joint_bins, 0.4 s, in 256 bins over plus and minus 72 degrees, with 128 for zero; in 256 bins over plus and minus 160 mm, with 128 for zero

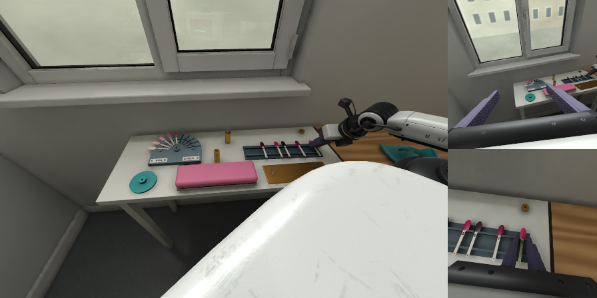R joints 88 131 -103 117 -110 49 29, 243 -656 30, 41 -30 -86, -59 -80 0, 20. L joints 25 52 48 144 -71 94 17, 327 237 367, 70 -64 -32, -67 -74 2, 128. Torso joints 277. Base. Head -40 45. Camera 133 -52 469, 55 -45 -71, -64 -77 0

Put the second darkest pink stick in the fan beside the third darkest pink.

128 128 128 128 128 128 128 0 128 128 128 128 128 128 128 255 128 128 128 128 128 128
